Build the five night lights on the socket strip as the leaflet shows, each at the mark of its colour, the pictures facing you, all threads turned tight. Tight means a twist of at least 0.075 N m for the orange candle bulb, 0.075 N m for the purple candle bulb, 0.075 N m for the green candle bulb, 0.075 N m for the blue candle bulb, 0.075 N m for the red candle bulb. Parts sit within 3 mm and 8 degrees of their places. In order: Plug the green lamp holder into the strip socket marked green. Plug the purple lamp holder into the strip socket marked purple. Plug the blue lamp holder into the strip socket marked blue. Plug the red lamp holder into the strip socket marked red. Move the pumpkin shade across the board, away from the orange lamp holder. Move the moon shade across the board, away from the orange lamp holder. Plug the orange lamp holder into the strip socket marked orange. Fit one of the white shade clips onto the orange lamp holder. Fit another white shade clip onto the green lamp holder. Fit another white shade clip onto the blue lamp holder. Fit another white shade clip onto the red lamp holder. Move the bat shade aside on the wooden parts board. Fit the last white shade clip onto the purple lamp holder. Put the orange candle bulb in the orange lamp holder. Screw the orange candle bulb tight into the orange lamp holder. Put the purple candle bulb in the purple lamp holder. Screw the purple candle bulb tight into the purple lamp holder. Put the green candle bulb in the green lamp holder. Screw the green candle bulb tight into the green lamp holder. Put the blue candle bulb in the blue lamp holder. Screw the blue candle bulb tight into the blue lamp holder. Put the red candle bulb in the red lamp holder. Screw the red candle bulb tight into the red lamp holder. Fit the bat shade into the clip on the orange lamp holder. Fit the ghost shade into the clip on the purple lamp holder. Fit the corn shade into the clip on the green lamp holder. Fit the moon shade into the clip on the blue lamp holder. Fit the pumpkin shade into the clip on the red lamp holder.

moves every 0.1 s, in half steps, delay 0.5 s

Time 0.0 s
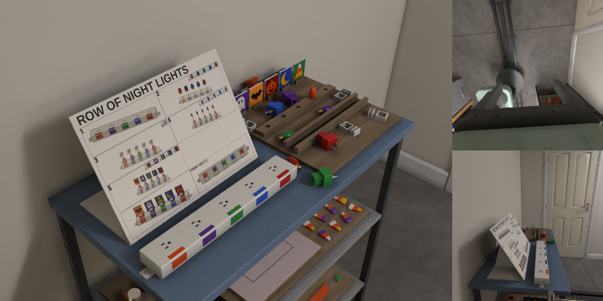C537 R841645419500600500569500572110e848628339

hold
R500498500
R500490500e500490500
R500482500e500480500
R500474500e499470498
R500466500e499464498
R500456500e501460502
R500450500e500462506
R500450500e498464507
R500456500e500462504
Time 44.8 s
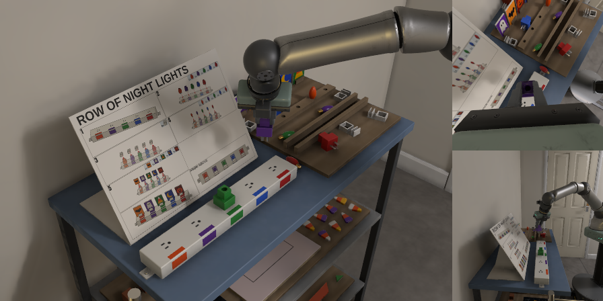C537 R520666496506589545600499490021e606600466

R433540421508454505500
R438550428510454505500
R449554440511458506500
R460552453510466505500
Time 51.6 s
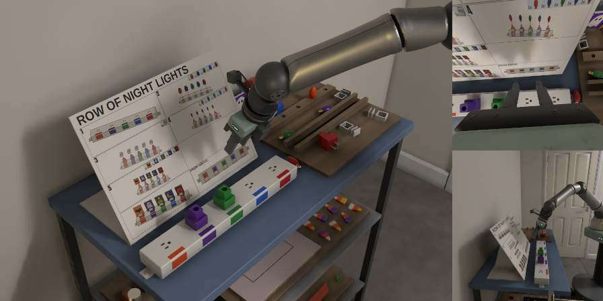C537 R506680494469591529567500574035e610597477

R542508604493498492500
R542510604493498492500
R545516605493500492500e518534564
R543518599493500492500
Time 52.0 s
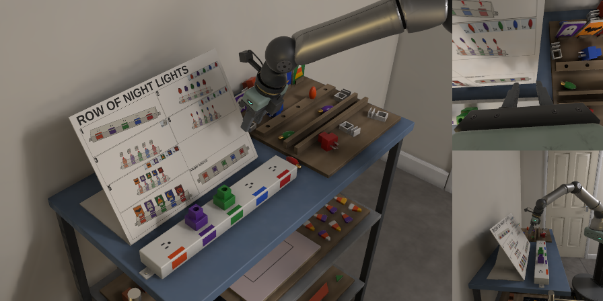C537 R514680515474593524567499575035e616596490

R533522586493498492500
R527524569495498493500
R519522548496500495500
R511516528497500497500
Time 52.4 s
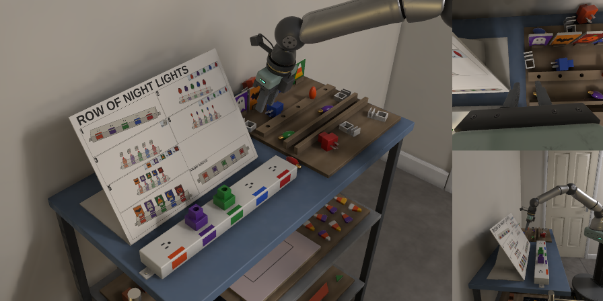C537 R525682541479596518565500576032e620600504

R504510511
hold
hold
hold
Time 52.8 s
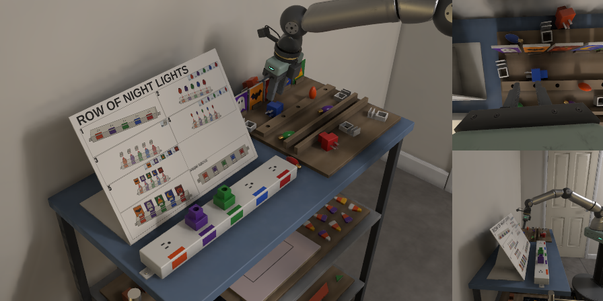C537 R533687560484598513564500576032e622609514

hold
R500506500
R498514501
R499524503
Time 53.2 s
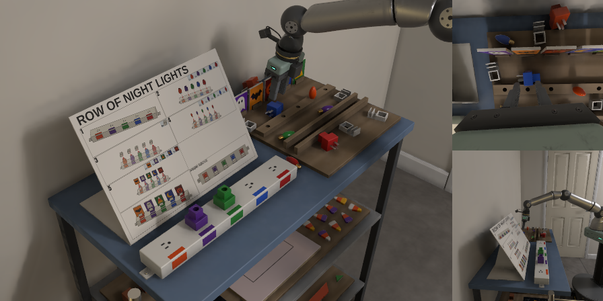C537 R535689564486598511564501576032e622613517

R499530503502500499500
R499532503
R498526501
R498518501
R500510500
hold
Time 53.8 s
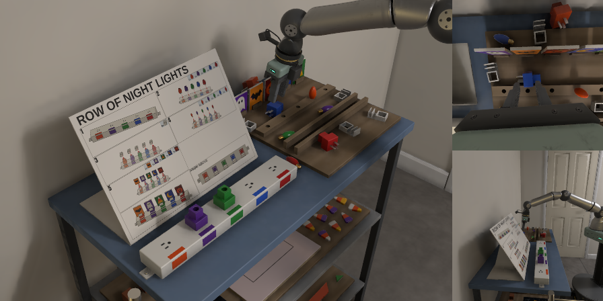C537 R535691564486598511565501576032e621614517

R500500500
R500500500500500500483
hold
hold
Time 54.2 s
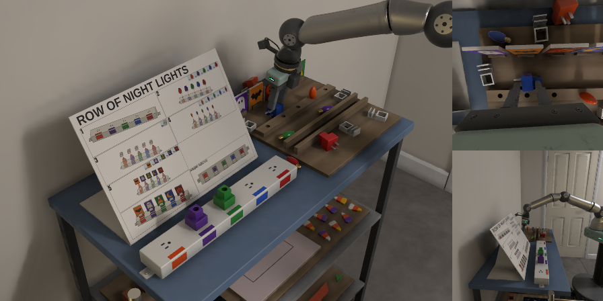C537 R534698564486598512565500576032e620617517

hold
hold
R500500500500500500491
hold
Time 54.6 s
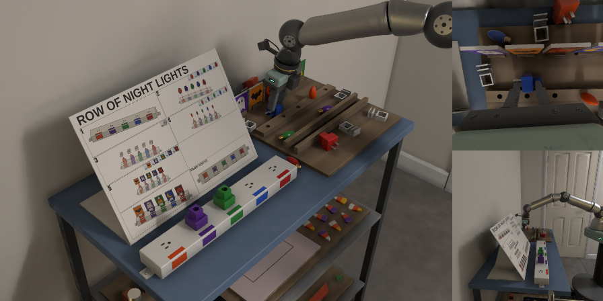C537 R534699564486598512565500576027e620617517

hold
R500492500
R500484500500502500500
R508472499500506500500
R520464496499514498500
R539460491497526499500
R561462485497534499500
R583472481497542499500e553418486
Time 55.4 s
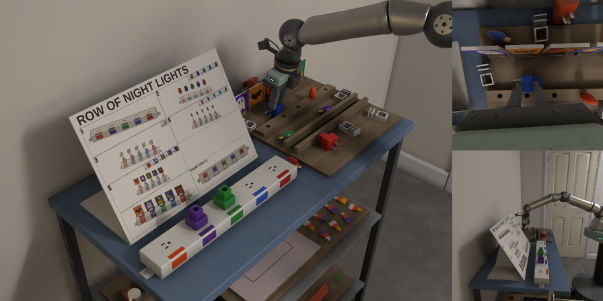C537 R535697565486598512565500576023e620616517

R596486478497546499500
R604496475497546499500
R605500472497544499500
R607504471497544499500
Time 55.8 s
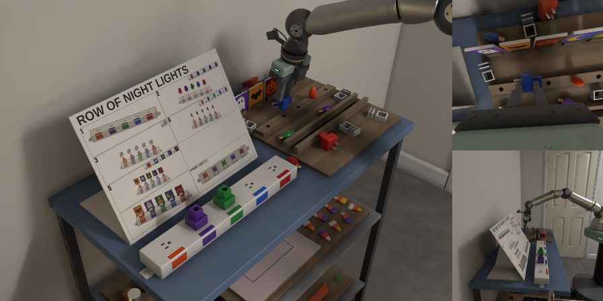C537 R539691563488598513573500568023e624609516

R606508474497544499500
R603512473499544498500
R599518472501546497500
R586522477501542497500
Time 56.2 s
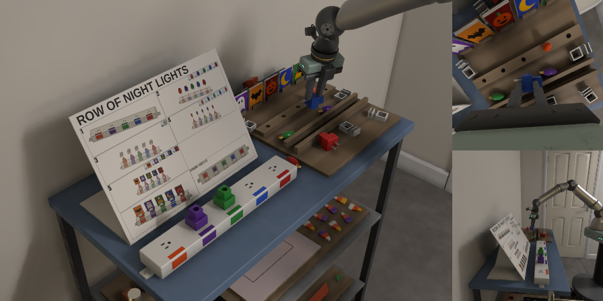C537 R562687558493599515593501537023e635591511

R569524484502536499500e516486485
R545524489500526500500
R525518492500516500500
R511510496500508500500
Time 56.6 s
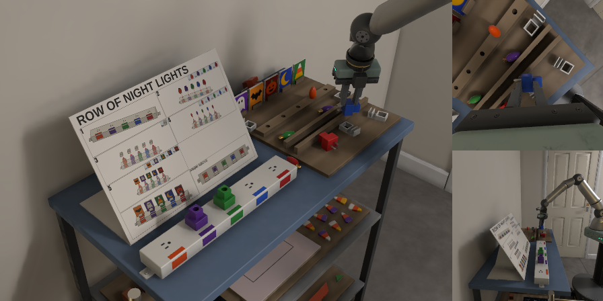C537 R583689553498599515600501508023e645578502

hold
hold
hold
hold
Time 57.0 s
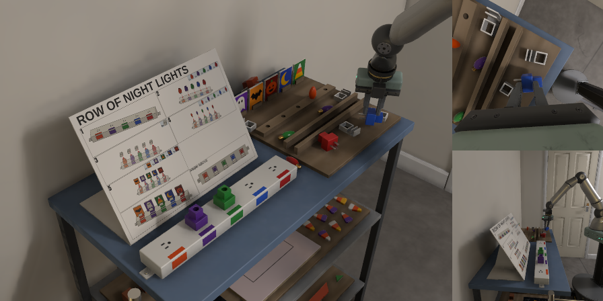C537 R599694549503599516598501479023e649574498

R498504501
R498510501
R500512500
R502512499
R500510500
R500508500
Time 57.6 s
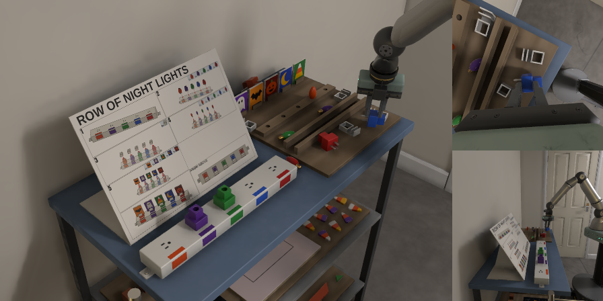C537 R600695548503599516597501477023e648574498

hold
hold
R500502500497500499517
hold
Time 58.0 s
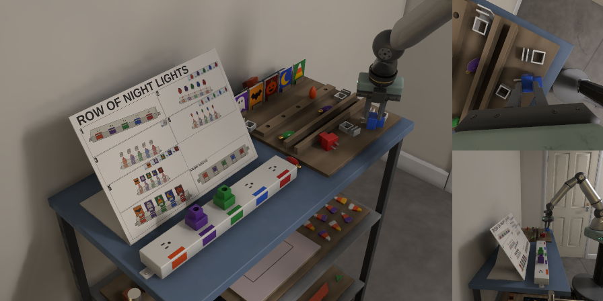C537 R600698548503599516597501477023e647575499

hold
hold
R500496500
R500488500501500502500
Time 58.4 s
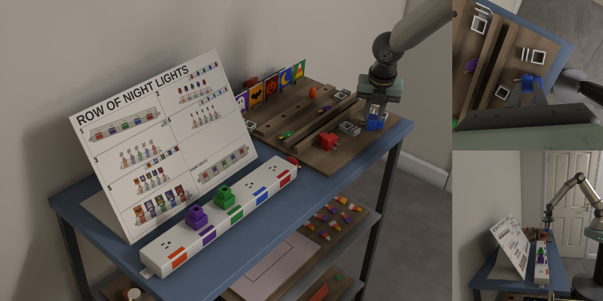C537 R600698548503599516597501477023e647576499

R499480498502496506500
R501474497504486509500
R502474499507476517500
R504476499509466524500
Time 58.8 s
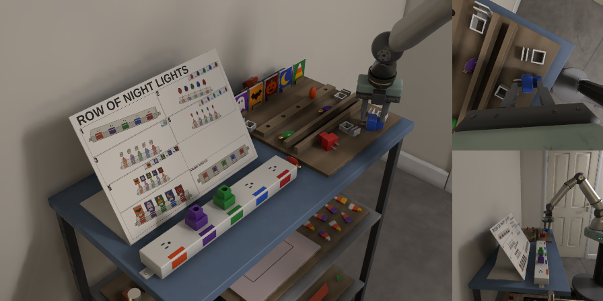C537 R600699548504599515597500477040e647576499

R508484499515458528500
R510494498519452533500
R510500498521452533500
R513500501523456532500
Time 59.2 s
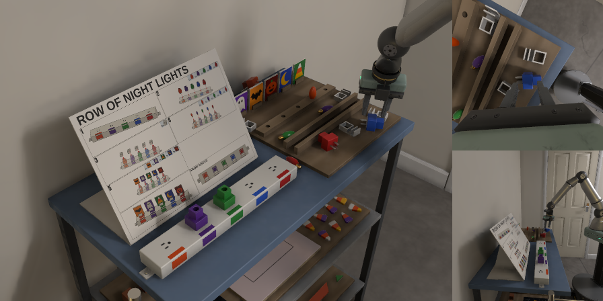C537 R600694548497598518599506484040e650573497

R513502501527460530500
R513502506531460531500
R510504509534458532500
R510506515539460534500
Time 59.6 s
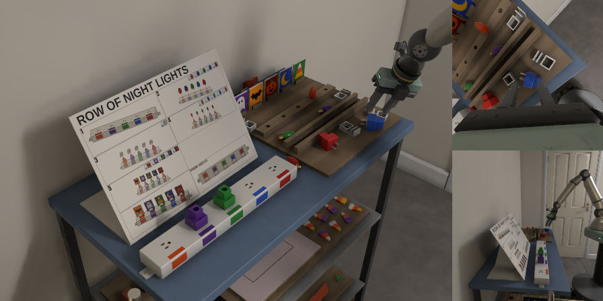C537 R601691547468592524594528519040e664568497

R510508515541462533500
R511508511543466533500
R514508508547470533500
R516508498550474534500
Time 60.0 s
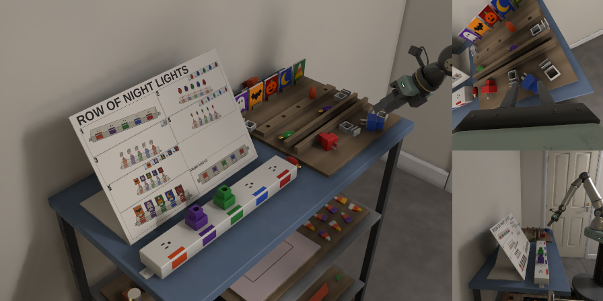C537 R604692548440575528575539554040e681571507

R515508490547478533500
R513506484543482528500
R508504482537488522500
R504502483525492516500
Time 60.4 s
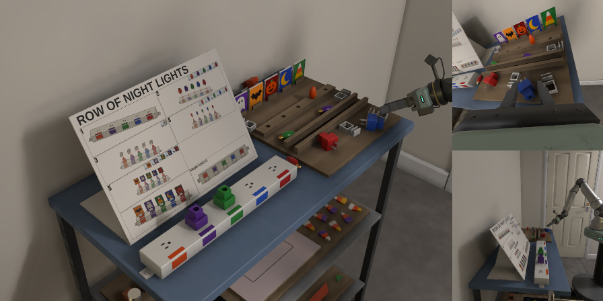C537 R607693551417548528546532583040e695583522

R500502489515496511500
R500502496507498506500
hold
hold
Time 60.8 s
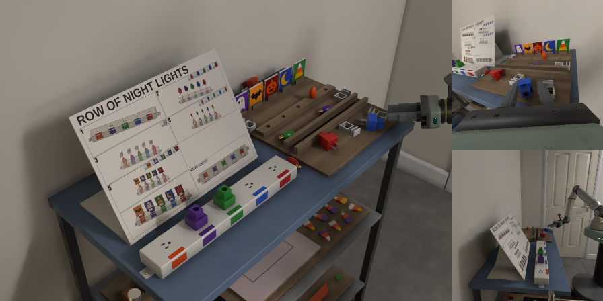C537 R610694549405518525527508596040e704600535

hold
hold
R498500501
R494504500
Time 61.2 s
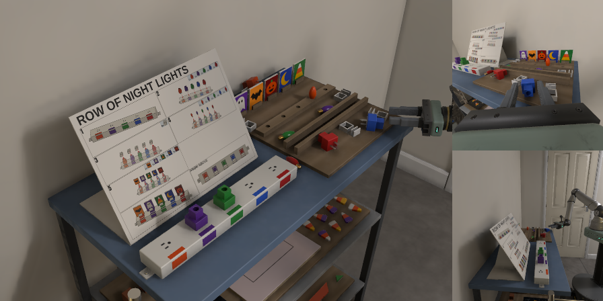C537 R610695547403509523523500597040e706608540

R492508501
R493510503
R493508503
R492508501
R492508501
R494508502
R494508500
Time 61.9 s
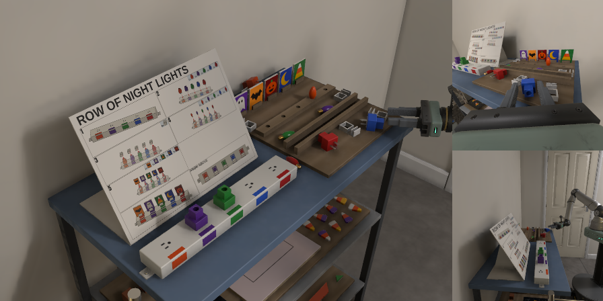C537 R609696547403509523523500597040e705609540

R492508501
R493508503
R493508503
R493508503
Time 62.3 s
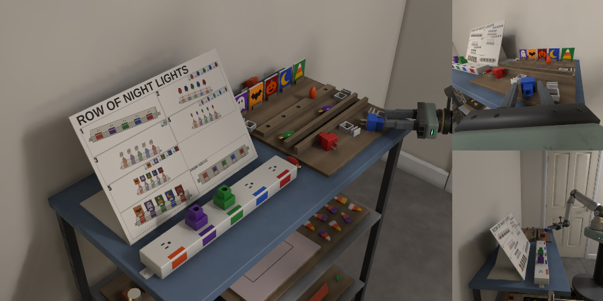C537 R607697547403509523523500597040e704612542

R492508501501502502500
R494508500
R494508500500500500500
R494506502
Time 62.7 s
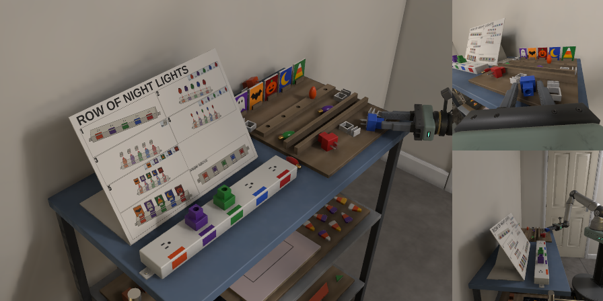C537 R606699547403509523523500597040e703614543

R494506502
hold
hold
R500500500500500500474
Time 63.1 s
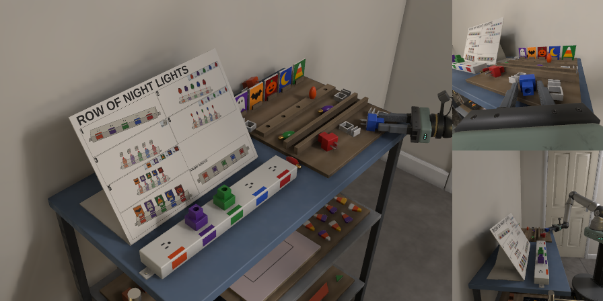C537 R604701548403508524524500597040e702616544

hold
hold
hold
R500500500500500500492
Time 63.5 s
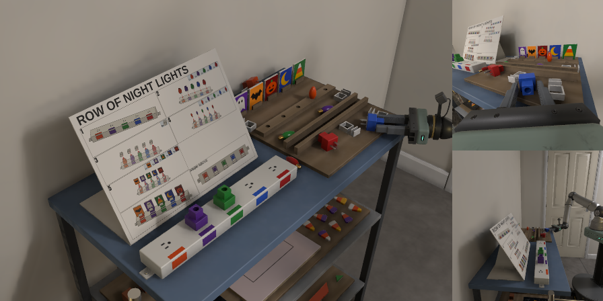C537 R603702548403508524524500597040e701618545

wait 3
R501492497499500498500
R500482496496500495500
R490470491491500488500
R473462485488500481500
R448458477483502472500e449396447
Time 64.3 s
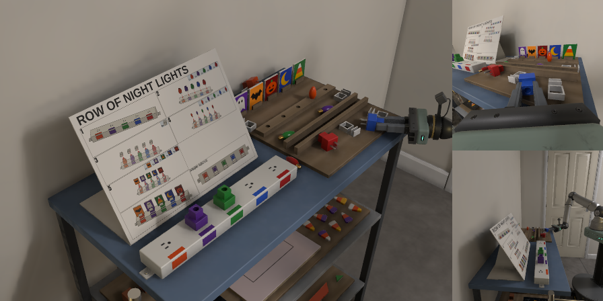C537 R603702548403508524524500597021e701618545

R431456465478504466500
R425460450477504464500
R422464438478504466500
R421470430480504465500
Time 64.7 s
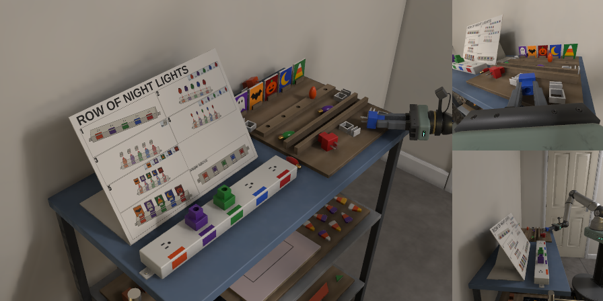C537 R603700548404512524524502597021e700610542

R422476425481506467500
R422480425481506467500
R422484432483506468500
R429488444485506472500
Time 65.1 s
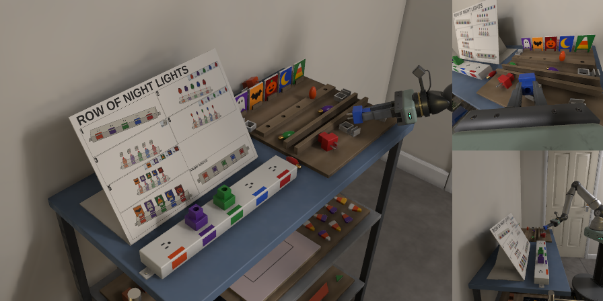C537 R588689539411539521528511596021e685587527

R437492454486506475500
R442494460489506478500
R441494459490506480500
R441494459489506478500
